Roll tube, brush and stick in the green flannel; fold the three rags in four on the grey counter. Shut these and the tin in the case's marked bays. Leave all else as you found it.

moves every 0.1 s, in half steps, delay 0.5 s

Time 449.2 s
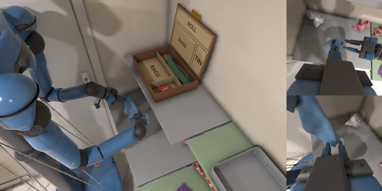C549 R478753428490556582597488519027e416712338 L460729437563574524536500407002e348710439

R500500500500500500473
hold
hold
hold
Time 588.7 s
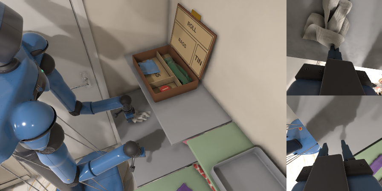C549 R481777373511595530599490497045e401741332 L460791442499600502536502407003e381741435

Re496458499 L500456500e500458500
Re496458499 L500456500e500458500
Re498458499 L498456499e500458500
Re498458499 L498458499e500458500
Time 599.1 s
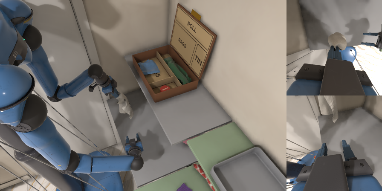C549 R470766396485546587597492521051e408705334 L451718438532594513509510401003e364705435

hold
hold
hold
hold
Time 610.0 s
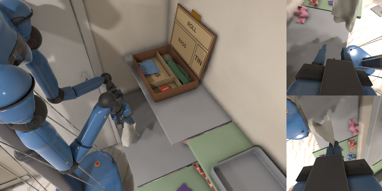C549 R474716390535593514586463534006e407705333 L453757440543563436413511452050e364705431

hold
hold
hold
hold
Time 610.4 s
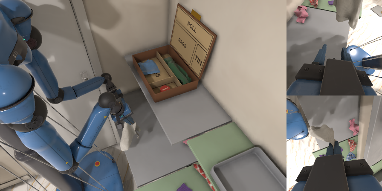C549 R474716390535593514586463534006e407705333 L453757440543563436413511452050e364705431

hold
hold
hold
hold
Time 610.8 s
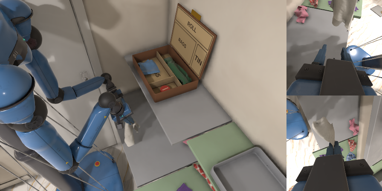C549 R474716390535593514586463534006e407705333 L453757440543563436413511452050e364705431

hold
hold
hold
hold
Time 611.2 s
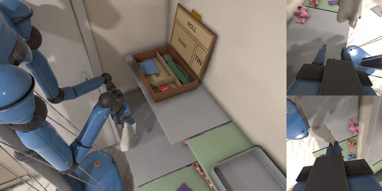C549 R474716390535593514586463534006e407705333 L453757440543563436413511452050e364705431

hold
hold
hold
hold
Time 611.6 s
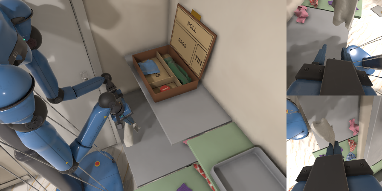C549 R474716390535593514586463534006e407705333 L453757440543563436413511452050e364705431

hold
hold
hold
hold
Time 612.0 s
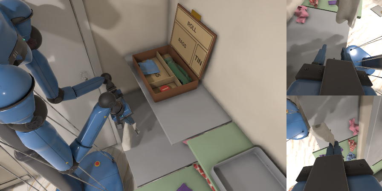C549 R474716390535593514586463534006e407705333 L453757440543563436413511452050e364705431

hold
hold
hold
hold
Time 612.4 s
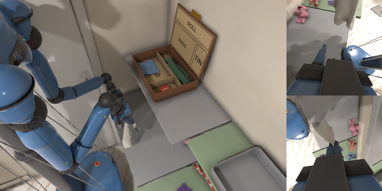C549 R474716390535593514586463534006e407705333 L453757440543563436413511452050e364705431

hold
hold
hold
hold
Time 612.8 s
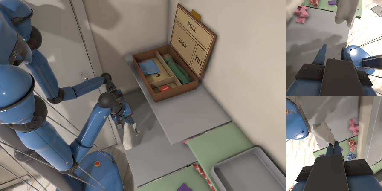C549 R474716390535593514586463534006e407705333 L453757440543563436413511452050e364705431

hold
hold
hold
hold
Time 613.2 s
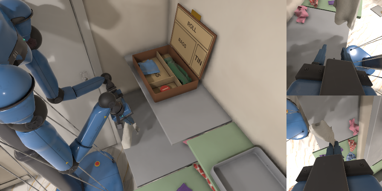C549 R474716390535593514586463534006e407705333 L453757440543563436413511452050e364705431

hold
hold
hold
hold
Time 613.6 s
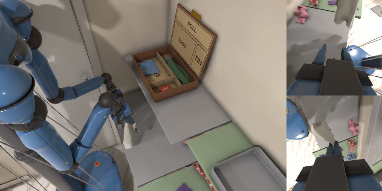C549 R474716390535593514586463534006e407705333 L453757440543563436413511452050e364705431

hold
hold
hold
hold
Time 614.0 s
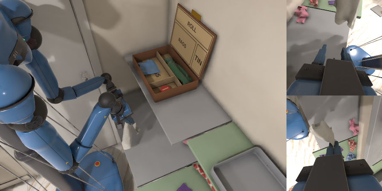C549 R474716390535593514586463534006e407705333 L453757440543563436413511452050e364705431

hold
hold
hold
hold
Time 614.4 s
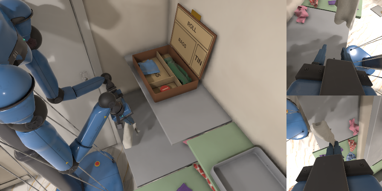C549 R474716390535593514586463534006e407705333 L453757440543563436413511452050e364705431

hold
hold
hold
hold
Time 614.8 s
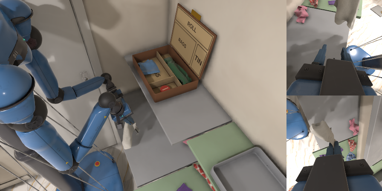C549 R474716390535593514586463534006e407705333 L453757440543563436413511452050e364705431

hold
hold
hold
hold
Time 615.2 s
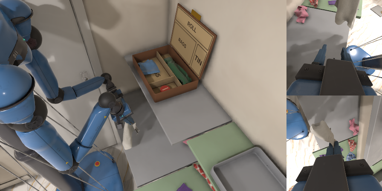C549 R474716390535593514586463534006e407705333 L453757440543563436413511452050e364705431

hold
R501498498496494499500 L501500498
R503498499494488498500 L501502498498500499500
R504500501493482497500 L501502496496500499500
R504500501493478497500 L503502497
R504498501491478496500 L503502497497502501500
R504498501491476496500 L502502494496502500500
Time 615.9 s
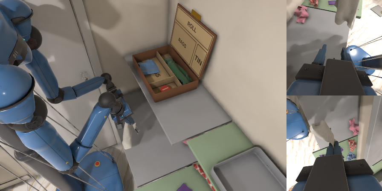C549 R474716390535593514586463534006e407705333 L453757440543563436413511452050e364705431

R504500501491476496500 L502502494
R504500501491476495500 L501502496496500499500
R504498501491476495500 L501502496496502499500
R502498501491476496500 L501502496
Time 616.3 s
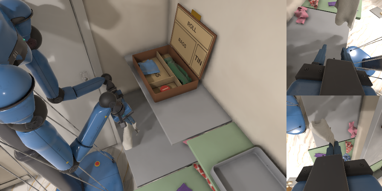C549 R475716390535593513579463548006e408705334 L454758439544562434413511452050e365705431

R504500501491476496500 L502502494498500499500
R504500501491476496500 L502502494496500500500
R504498501491476496500 L501502496496502500500
R504498501491476496500 L503500497496502499497
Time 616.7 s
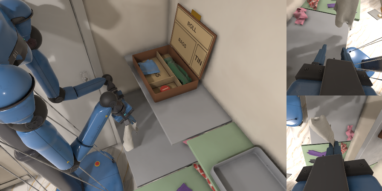C549 R476716391536592513568465565006e408705334 L454758438543559432412510453050e366705432

R504500501491476496500 L501502496
R504500501491476496500 L501502496497500501500
R504498501491478496500 L502502494496500500500
R504498501491478496500 L502502494496502499500
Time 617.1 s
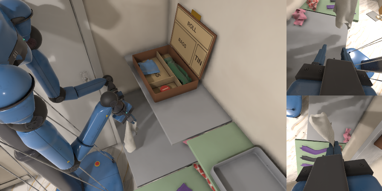C549 R476715391536592513553468578006e409705335 L455759437543558430412509453050e366705433

R504498501491476496500 L501502496496502499500
R504500501493476497500 L501502496
R504500501493476497500 L501502496498500499500
R503498499491476496500 L502502494496502500500
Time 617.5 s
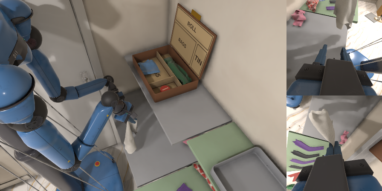C549 R477715391536592513537473589006e409705335 L455759436542556429412508454047e367705433

R503498499491476496500 L504502495496502500500
R504498501491476496500 L503500497496500499500
R506500502491476495500 L501502496496500499500
R504500501491476495500 L500502496
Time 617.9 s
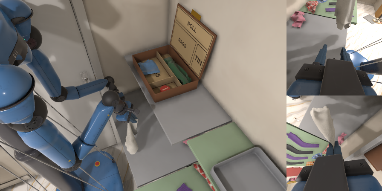C549 R478715392536592513520478596006e410705336 L456760435542554427411507454047e368705434

R502498501491478496500 L501502496498502499500
R502498501493482497500 L501502496
R502500501494488498500 L501500496497500501500
R502500501496492499500 L501500498497500501500
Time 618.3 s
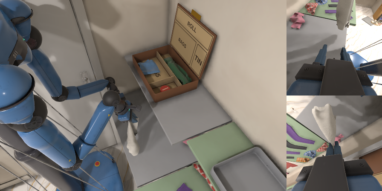C549 R479715392536592514501485599006e411705336 L457760434542551425411506455047e369705435

R502498501498494499500
hold
hold
hold
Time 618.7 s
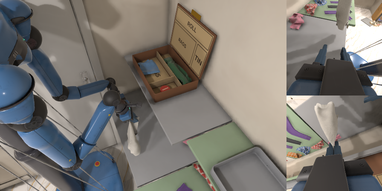C549 R480715392537592513486491599006e411705337 L457761433541550424411506455047e370705435

hold
hold
hold
hold
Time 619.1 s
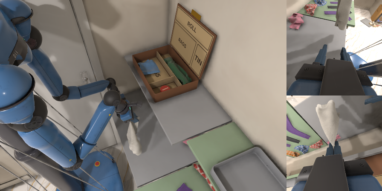C549 R480715392537592513482493598006e411705337 L457761433541550423411505455047e371705435

hold
hold
hold
hold
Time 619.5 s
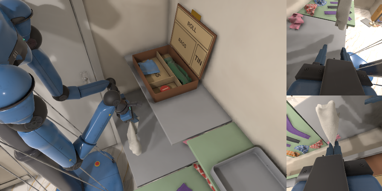C549 R480715392537592513482493598006e411705337 L457761433541550423411505455047e371705435

hold
hold
hold
hold
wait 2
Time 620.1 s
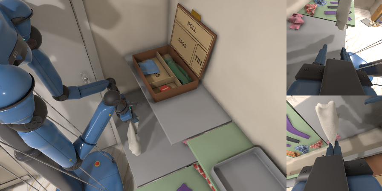C549 R480715392537592513483493598006e411705337 L457761433541550423411505455047e371705435

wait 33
L502500490498502499500
L504500478496502499504
L509500467494502498500
L509500461492504499508
L510500457490504498500
L510500459490504498503
L510502459492504499500
L511502459492504499500
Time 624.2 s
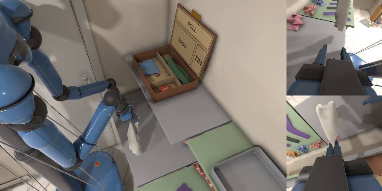C549 R480715392537592513483493598006e411705337 L457761431540548422410505456047e371705435

L510502459492504499500
L511502459492504499500
L511504459494504498500
L511504459496504499503
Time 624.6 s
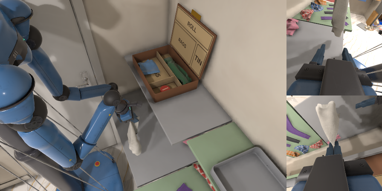C549 R480715392537592513483493598006e411705337 L460761422539543418409503459058e372705436

L511504459496502500500
L513506460496502500500
L513508460
L514508463
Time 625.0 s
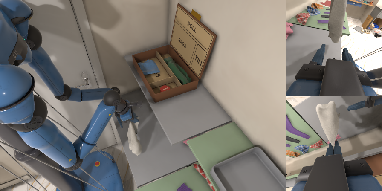C549 R480715392537592513482493598006e411705337 L462762412536537414408501461058e374705436

L513508466
L511508472
L508506479
L505504487
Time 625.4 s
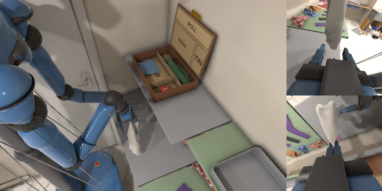C549 R480715392537592513482493598006e411705337 L465763403534534412407500464061e377704437

L501502492
L501500498
hold
hold
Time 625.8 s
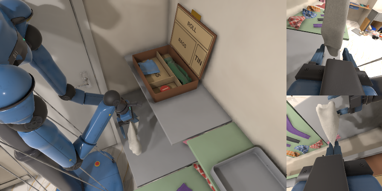C549 R480715392537592513482493598006e411705337 L468765396534534412407500464061e380704436

hold
hold
hold
hold
hold
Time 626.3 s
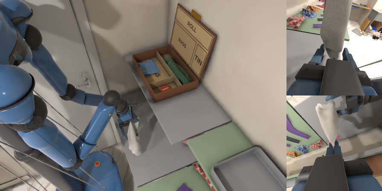C549 R480715392537592513482493598006e411705337 L469765394534534412407500464061e381704436

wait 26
L500500500500500500491
L500500500500500500482
L499498502
L499498502500502500477
hold
L500500500500500500490
hold
L499498502500500500490
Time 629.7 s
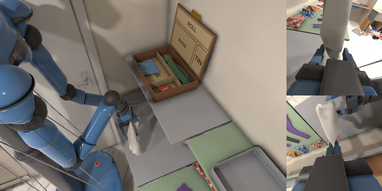C549 R480715392537592513482493598006e411705337 L469766394534534412407500464057e381704436

L499498502500500500490
hold
hold
hold
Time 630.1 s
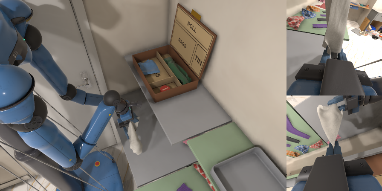C549 R480715392537592513482493598006e411705337 L469765394534534412407500464024e381704436

hold
L500500500502500501503
hold
L500500500500500500497
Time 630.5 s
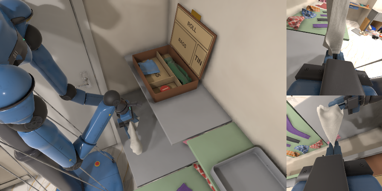C549 R480715392537592513482493598006e411705337 L469765394534534412407500464014e381704436

hold
L500498500
L500498500500500500490
L498500499500500500493
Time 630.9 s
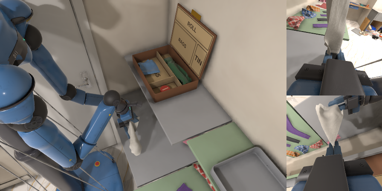C549 R480715392537592513482493598006e411705337 L469765394534535412407500464017e381704436

hold
hold
hold
hold
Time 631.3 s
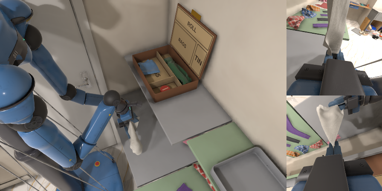C549 R480715392537592513482493598006e411705337 L469765394534535412407500464014e381704436

hold
hold
hold
hold
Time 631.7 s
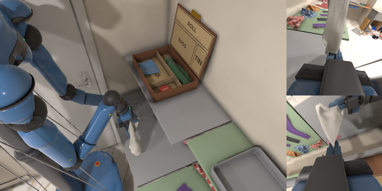C549 R480715392537592513482493598006e411705337 L468765394534535412407500464007e381704436

hold
hold
hold
hold
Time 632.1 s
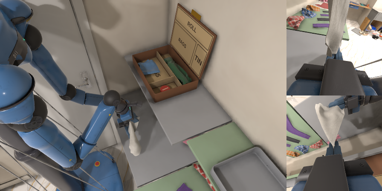C549 R480715392537592513482493598006e411705337 L468765394534535412407500464007e381704436

hold
hold
hold
hold
